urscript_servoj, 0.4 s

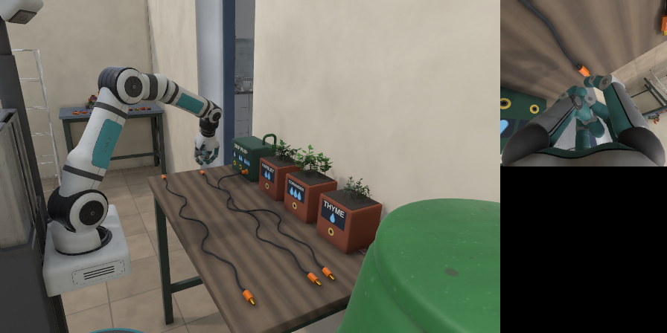R joints -29 24 90 23 56 -71, 554 371 872, 1 38 -93, 2 93 38, 21, tips 0 31 90, 14 -4 147, -7 -14 108, 2 -9 124, -13 -4 146. Torso joints 460. Base. Camera 95 -908 1338, 45 83 -34, 88 -47 2
servoj([-0.5096, 0.4126, 1.5768, 0.4021, 0.9857, -1.2338])
rq_move(221)
set_thumb([0.000, 0.031, 0.090])
set_index([0.014, -0.004, 0.147])
set_middle([-0.007, -0.014, 0.108])
set_ring([0.002, -0.009, 0.124])
set_little([-0.013, -0.004, 0.146])
set_torso([0.460])
set_base([0.000, 0.000, 0.0000])

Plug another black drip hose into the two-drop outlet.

servoj([-0.5190, 0.4300, 1.5715, 0.3866, 0.9829, -1.2378])
rq_move(207)
set_thumb([0.000, 0.028, 0.100])
set_index([0.013, -0.004, 0.147])
set_middle([-0.013, -0.017, 0.093])
set_ring([0.012, -0.016, 0.107])
set_little([-0.014, -0.004, 0.146])
